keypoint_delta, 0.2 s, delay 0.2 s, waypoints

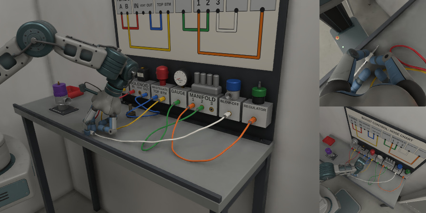R -260 419 878, -51 86 -1, 53 32 79, 27, tips 0 -26 162, 2 0 152, 0 20 124, -21 0 124. Base. Camera 431, -2 36 93, 100 5 0

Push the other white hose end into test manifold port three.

R500498500508505514493495491t500509497i499500500m500501501r500500500 B500500500
